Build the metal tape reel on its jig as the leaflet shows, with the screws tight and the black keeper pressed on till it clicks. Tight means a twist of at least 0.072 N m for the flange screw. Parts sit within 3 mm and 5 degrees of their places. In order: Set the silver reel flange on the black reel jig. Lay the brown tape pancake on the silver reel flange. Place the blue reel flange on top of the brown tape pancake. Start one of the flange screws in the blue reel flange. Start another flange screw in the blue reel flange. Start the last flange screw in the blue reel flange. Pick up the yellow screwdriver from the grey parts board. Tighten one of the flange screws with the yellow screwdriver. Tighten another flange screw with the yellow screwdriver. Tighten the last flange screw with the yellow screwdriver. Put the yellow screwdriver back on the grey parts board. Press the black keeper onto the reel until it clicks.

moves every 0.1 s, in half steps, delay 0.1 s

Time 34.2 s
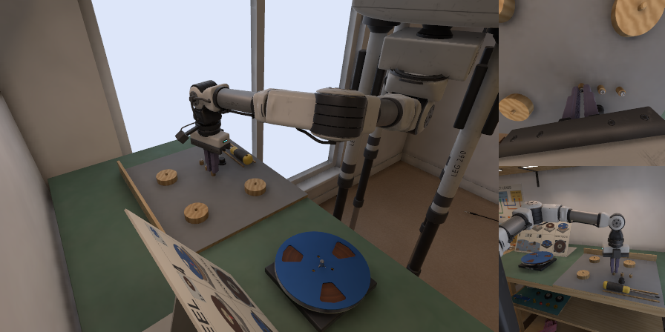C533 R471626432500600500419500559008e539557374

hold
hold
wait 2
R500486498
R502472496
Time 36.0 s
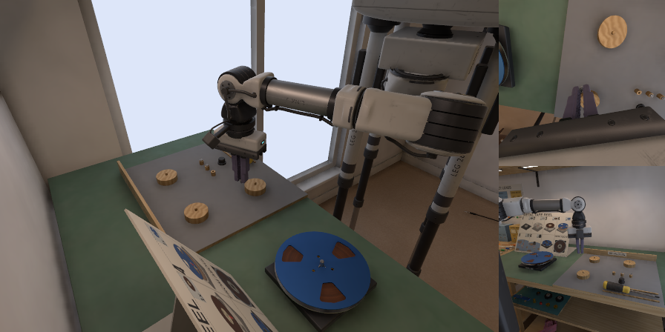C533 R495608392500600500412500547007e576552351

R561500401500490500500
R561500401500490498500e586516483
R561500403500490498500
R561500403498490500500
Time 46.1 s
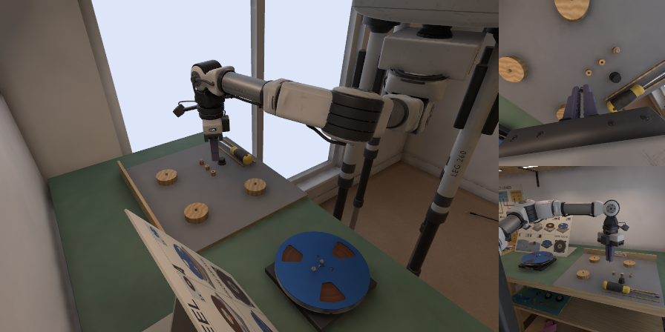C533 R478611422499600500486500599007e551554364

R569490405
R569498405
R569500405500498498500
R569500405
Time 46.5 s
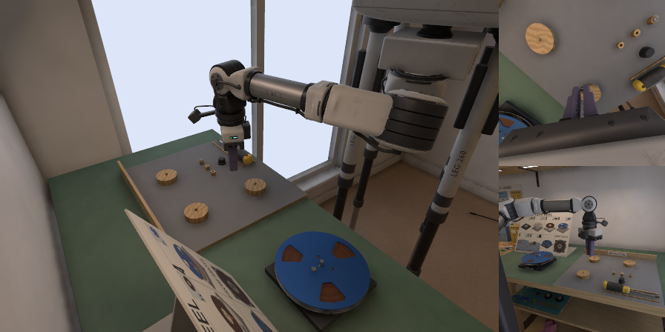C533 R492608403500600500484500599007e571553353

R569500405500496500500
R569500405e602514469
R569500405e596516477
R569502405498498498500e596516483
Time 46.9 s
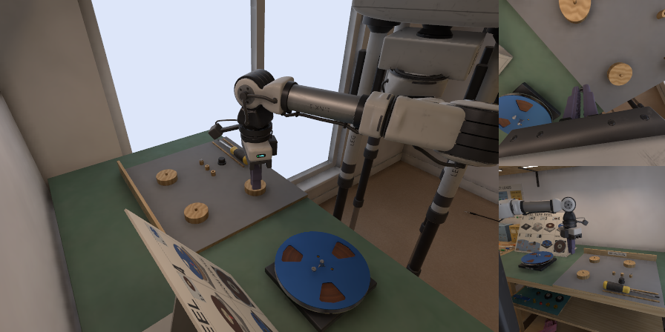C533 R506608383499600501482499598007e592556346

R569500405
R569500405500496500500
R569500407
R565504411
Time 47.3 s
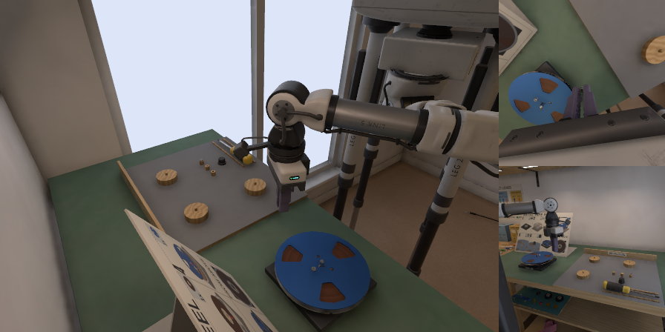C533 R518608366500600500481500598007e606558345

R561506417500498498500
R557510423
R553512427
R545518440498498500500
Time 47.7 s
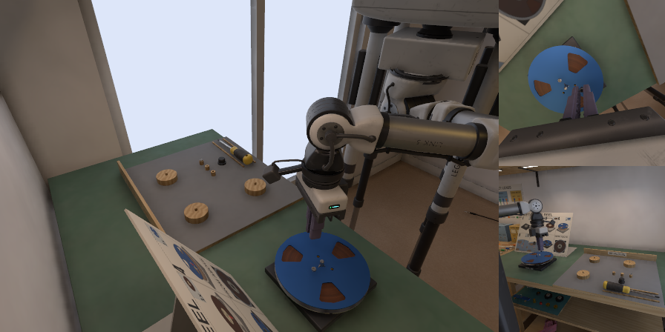C533 R531610348500600501479499598007e621561346

R532524456
R516530478
R504532492
R500522500
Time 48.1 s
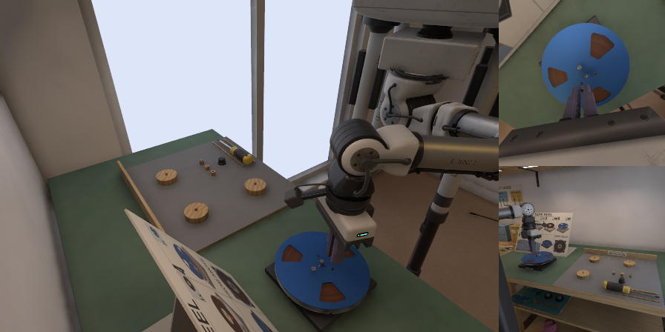C533 R538614339500600500478500598007e628564347

hold
hold
hold
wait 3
R500504498
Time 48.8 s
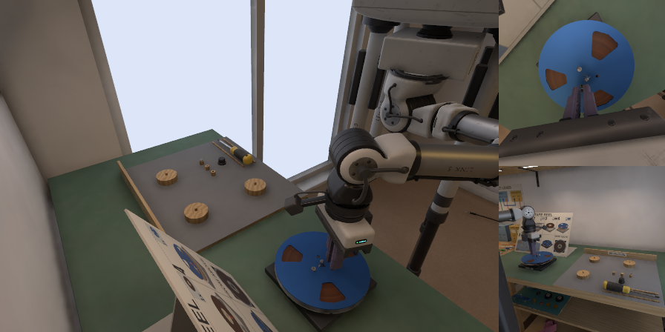C533 R538617339500600500478500598007e628565347

R500510498
R500512498
R500512500
R500510500
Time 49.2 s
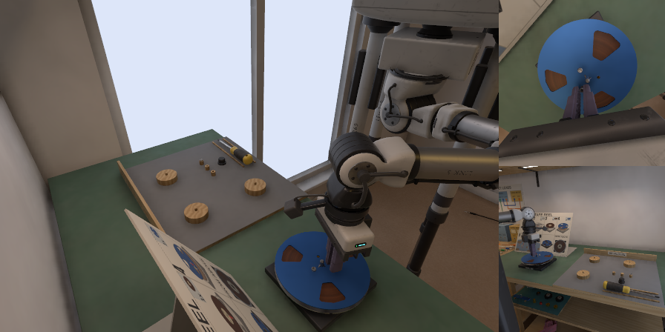C533 R538619338500600500478500598007e628566346

R500510500
R500506500
hold
hold
R498504500500544500500
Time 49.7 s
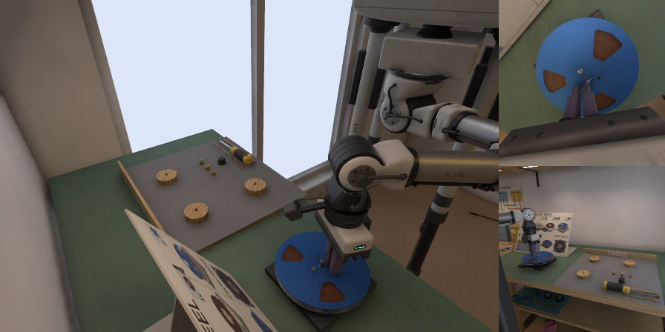C533 R538620338500600500478500598007e628567346

R498504500502590500500
R498504498502614500500
R498504498500616500500
R498504498500616502500e496528496
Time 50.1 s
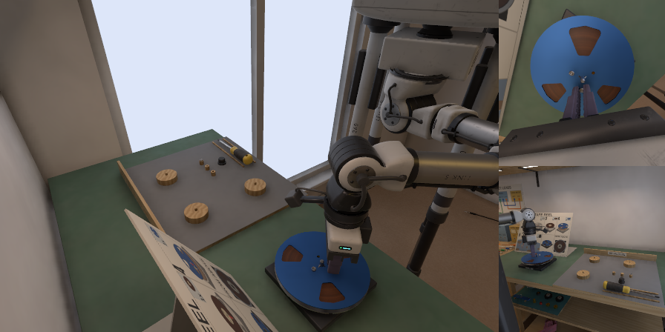C533 R538620338500600500527500596007e628569346

R498504498500610502500
R498504500500572500500
R498504500500530500500
hold
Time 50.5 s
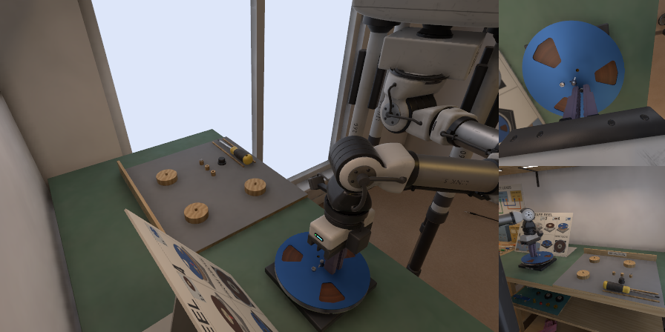C533 R538620338500600500583500556007e627573345

hold
R498504498500500500511
hold
hold
hold
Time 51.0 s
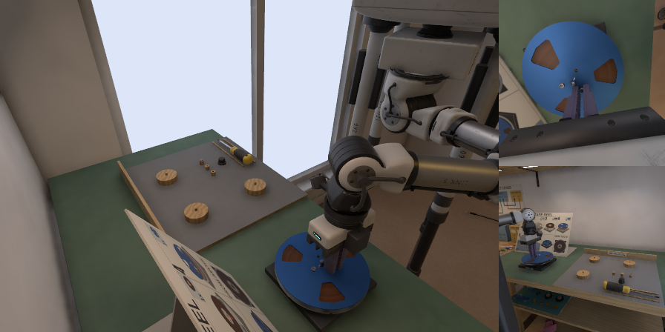C533 R538620338500600500585500553007e627573345

hold
hold
R498482504
R492466512
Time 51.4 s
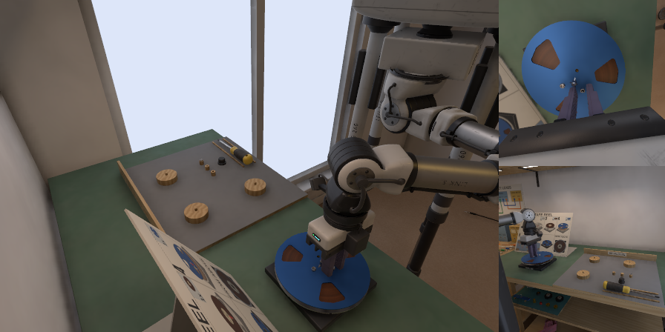C533 R538620338500600500584500553018e627572345

R476462534500498500500
R457472558
R441480579
R435480591500498500500
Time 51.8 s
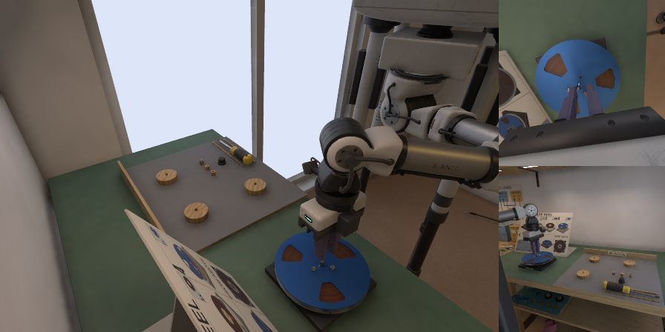C533 R533614345500600500584500554018e623569345

R431486595
R431492595500498500500
R431498595500498500500
R431498595
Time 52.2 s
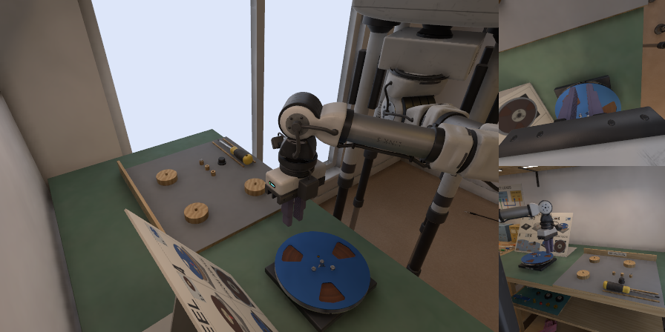C533 R519611364500600500583500555018e606564343

R431500595500498500500
R431500593
R431500593502498502500
R431500595502496502500
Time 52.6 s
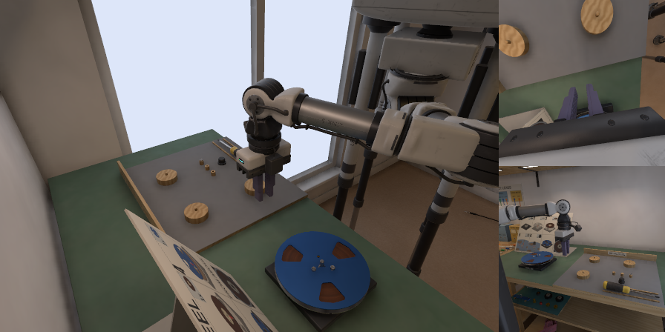C533 R505611384501600499583500556018e586561346

R431500595
R431500595500498500500
R431500595
R431500595500498502500
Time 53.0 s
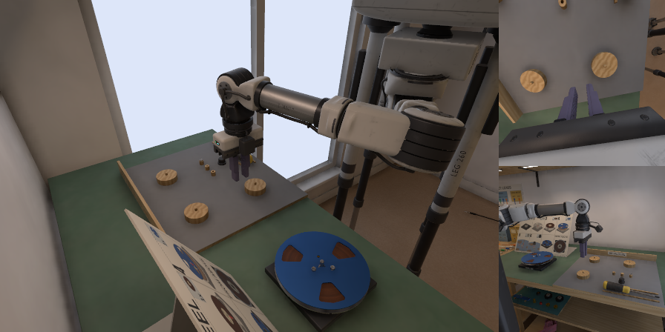C533 R491611403500600500581500558018e566559353

R431502595
R431504595500498500500e409508567
R435508589500498500500
R439516583
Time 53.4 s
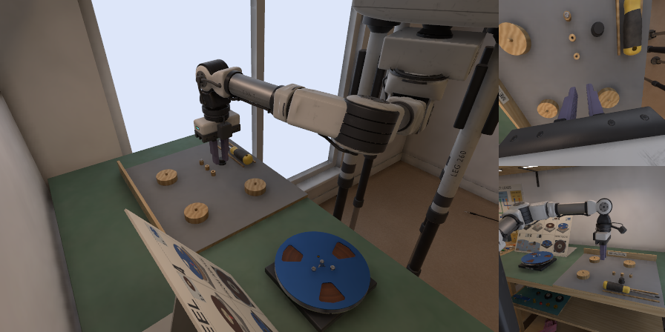C533 R475611426501600500580499559018e542559370

R443520575500498502500
R447526571
R453528564
R463530552500498502500
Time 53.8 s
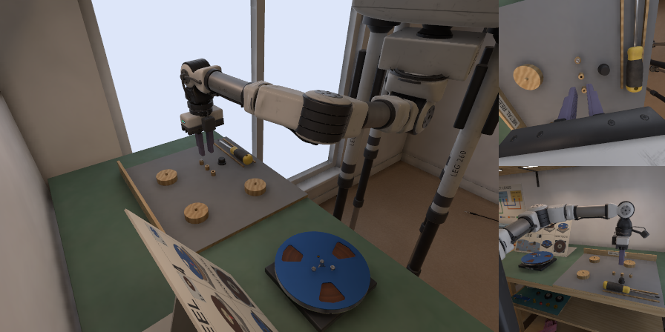C533 R465615439501600500580500560018e533561380

R478532532
R490532514
R498522502
hold
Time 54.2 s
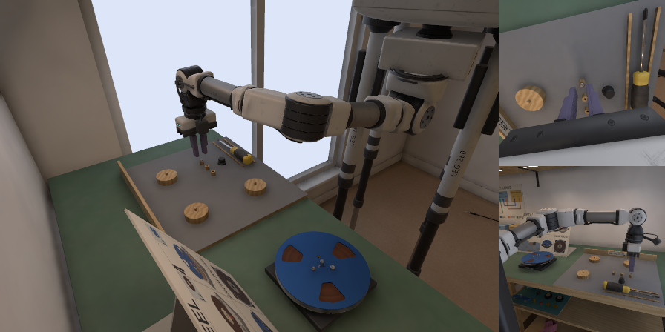C533 R460622447500600500579500561018e527564387

hold
hold
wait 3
R500508500
R500518500
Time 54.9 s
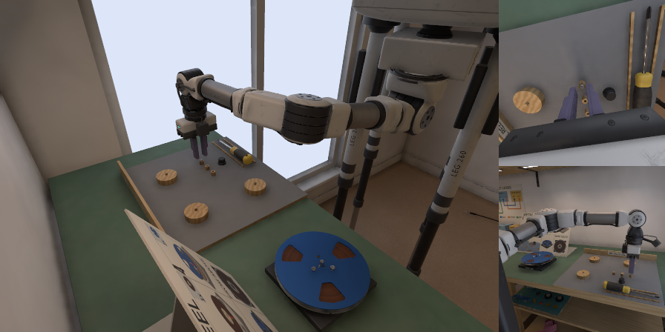C533 R460623447500600500579500561018e528565387

R500522500
R500516500
R500508500
hold
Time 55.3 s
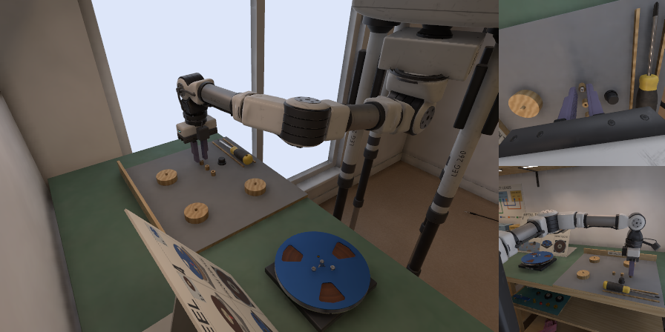C533 R460626447500600500579500561018e527567386

hold
R500500500500500500482
hold
hold
hold
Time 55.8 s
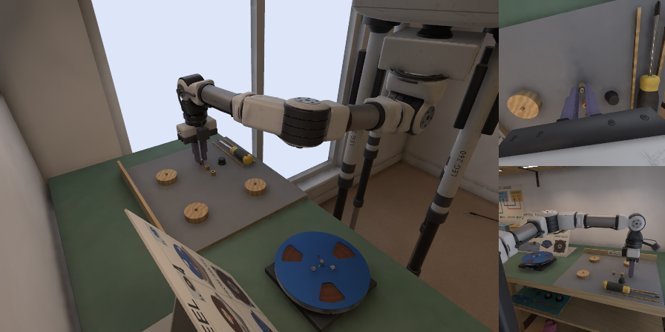C533 R460626447500600500579500561008e527567386

hold
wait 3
R500486500
R502472498
R512462484
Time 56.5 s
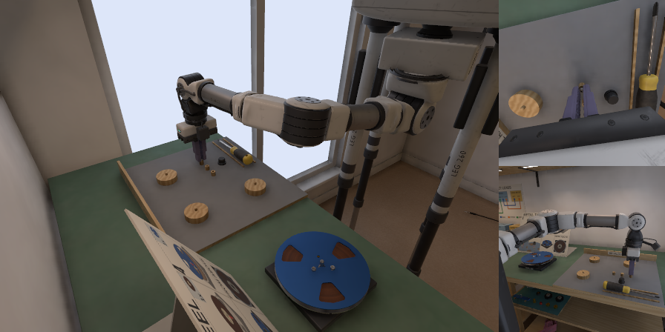C533 R460625447500600500579500561007e527566387

R524460466
R539452444
R551446431500498498500
R561448419
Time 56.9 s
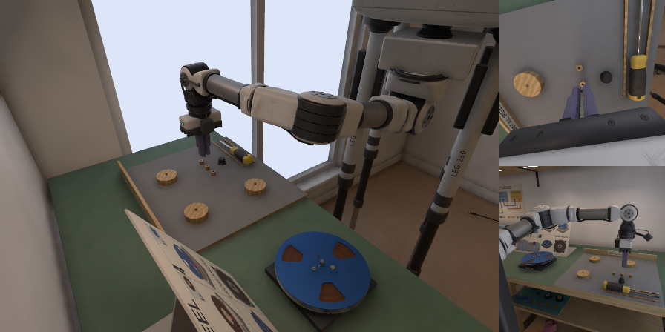C533 R467614437499600500579500561007e535560377

R565460413500498498500
R567478407500498500500
R569490405500496498500
R571498403
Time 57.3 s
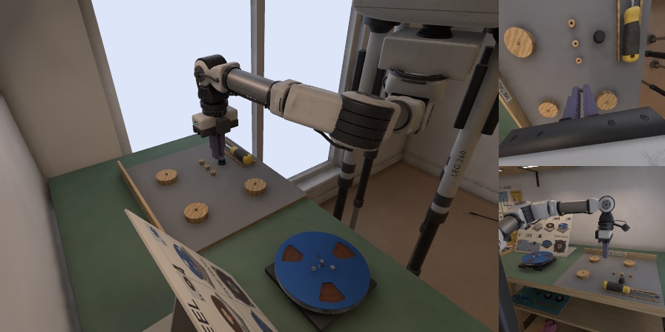C533 R479609420499600500578501562007e547557366

R571500405500498498500
R571500405500498500500
R569500405
R569500405500496498500e598516459
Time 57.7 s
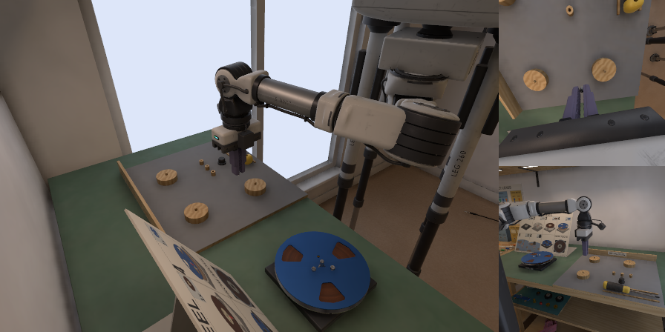C533 R493608401499600500577501564007e567557353

R569500405
R569500405
R569500405500498500500
R569500405
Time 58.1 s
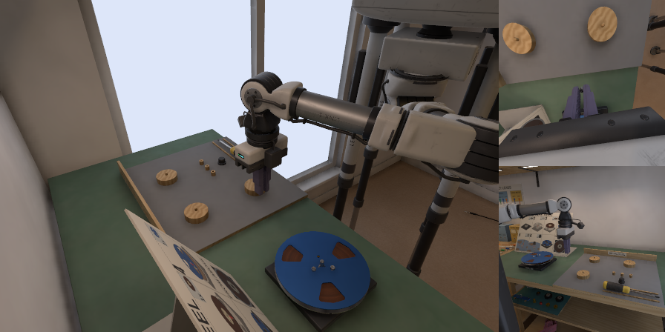C533 R508608381500600500576500565007e587560346

R569502405500496500500
R565504411
R561506417
R557508423498498498500
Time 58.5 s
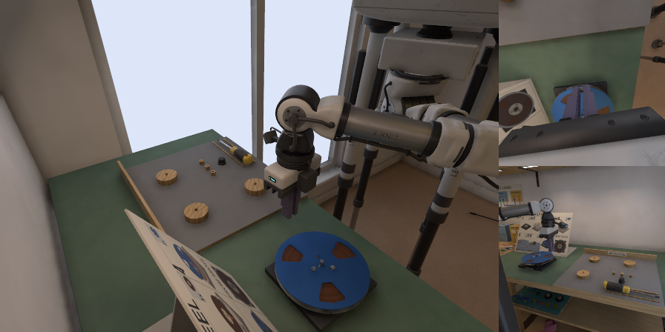C533 R521609362499600501575500566007e607563344

R553512427
R543518440500498500500
R532524458
R516530478
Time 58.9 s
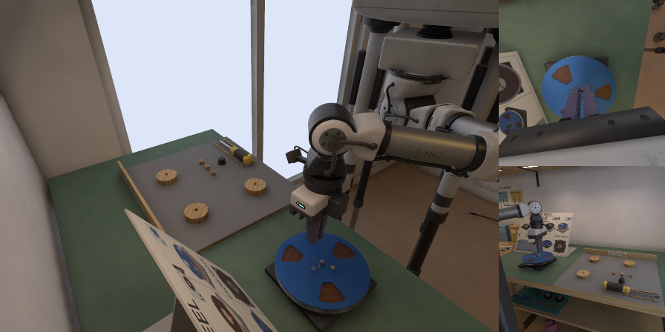C533 R531612348500600500574500567007e620566345

R506532492
R500522498
hold
hold
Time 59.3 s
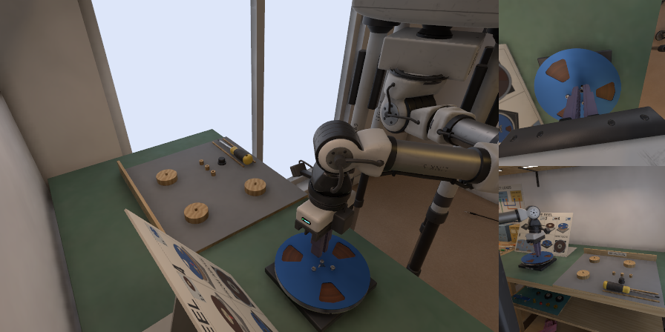C533 R533617346500600500574500567007e623569345

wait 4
R500506502
R500510502
R502512500
R502510500
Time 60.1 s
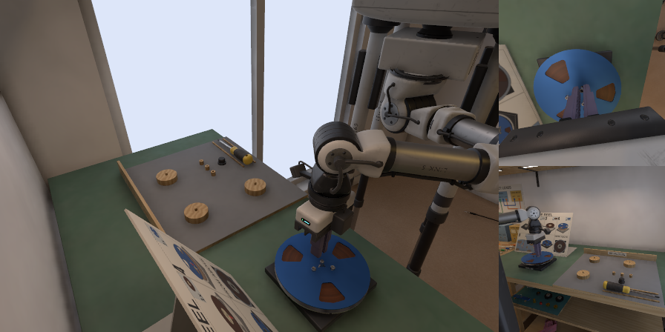C533 R533618346500600500574500567007e623570345

R500510500
R500510500
hold
hold
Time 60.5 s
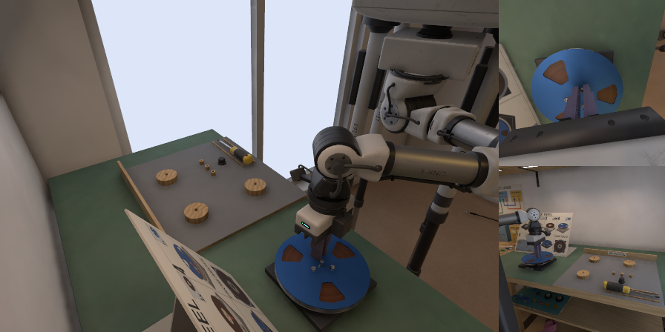C533 R533620346500600500574500567007e623571344

R500504500500546500500
R500504500500592500500
R500504500500614500500
R500504500500616500500
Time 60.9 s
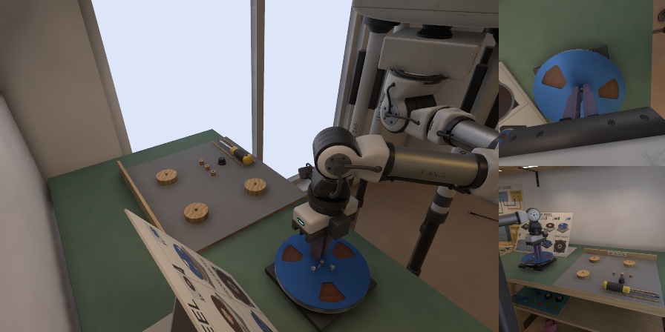C533 R533620346500600500591500542007e623572344

R500504500500616500500
R500504500500610500500e496520498
R500504500500572500500
hold
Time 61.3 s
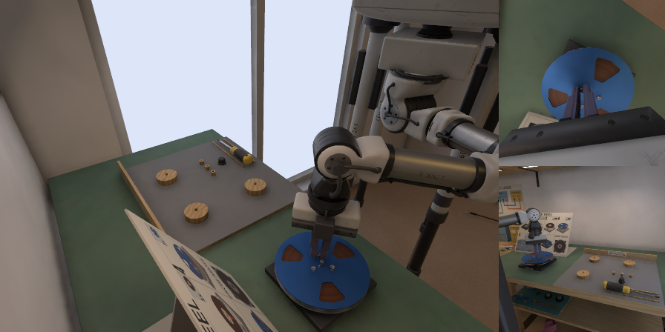C533 R533620346500600500594500465007e622575344

R500504500500506500500
hold
hold
R500504500500500500510
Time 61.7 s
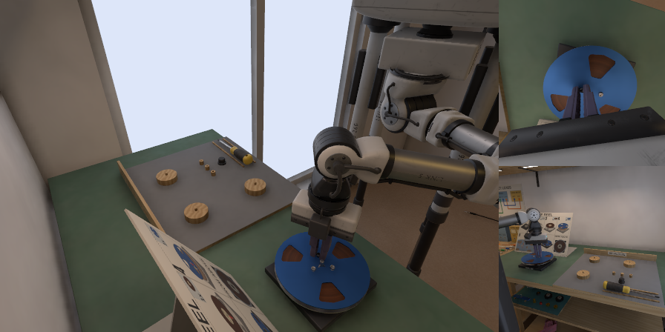C533 R533620346500600500588500453007e622576344

hold
hold
hold
hold
hold
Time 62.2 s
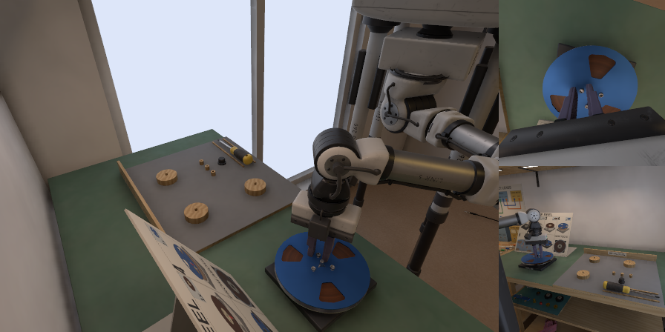C533 R533621346500600500588500453017e622576344

R498480504502500500527e500472502
R496462512504496500500e500450504
R488454538508488504500e496456504
R475458568514478508500
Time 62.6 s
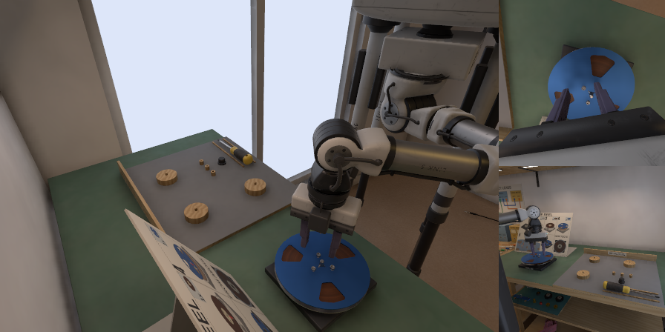C533 R532615348499600501589501455044e622571344

R467464592520470510500
R461468606524466512500
R459480614526464512500
R459490618528464510500
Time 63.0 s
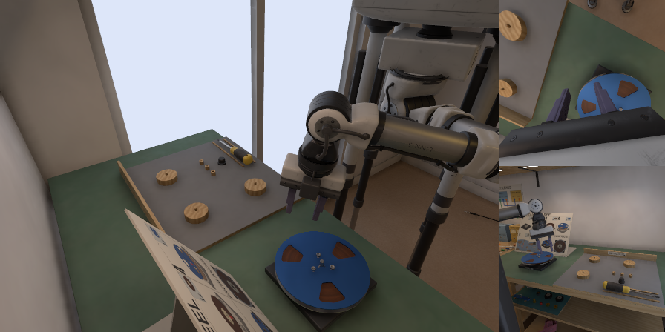C533 R524608370488598516597515479044e618569344

R459496620530464508500
R457498620532464506500
R457498620532464506500
R457498618534464504500
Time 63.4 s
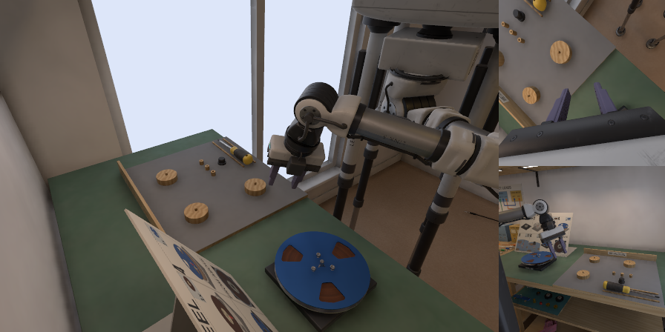C533 R517607392479593530598520504044e613570343

R459496618534466504500
R457496618536468502500
R457498618536468500500
R459502616536470500500
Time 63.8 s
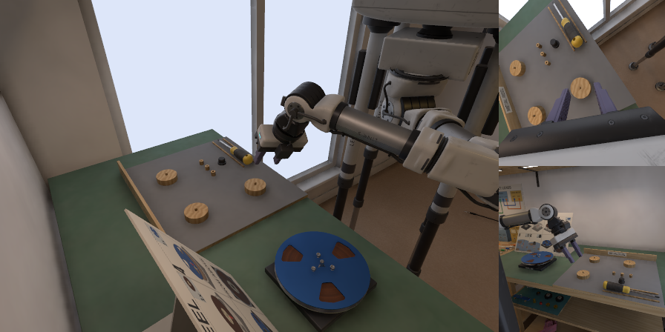C533 R508607416469584545593517532044e604573342

R463506608534472500500
R465512598532476498500
R469518586530480498500
R473522572526482498500
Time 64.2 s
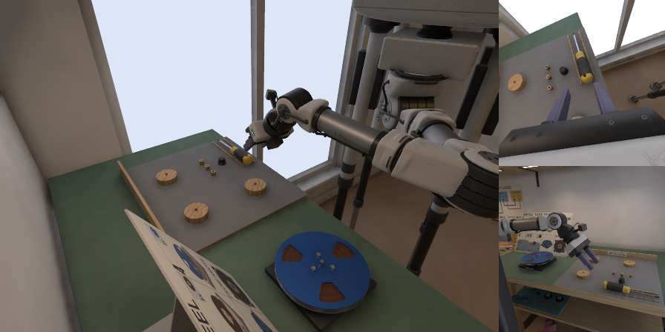C533 R500609439460571558585505553044e589575343

R484526546516488498500
R492530522508496500500
R496522506
hold
